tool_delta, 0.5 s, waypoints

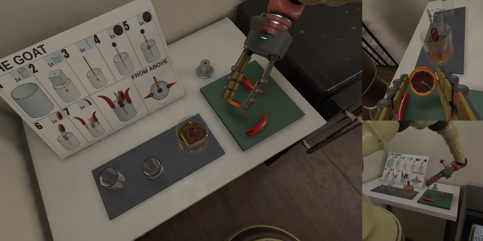R 116 511 293, -44 59 -68, -69 27 67, 50. Camera 610, -6 91 41, 100 7 0

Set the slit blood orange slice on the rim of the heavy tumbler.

R562541521495554541497
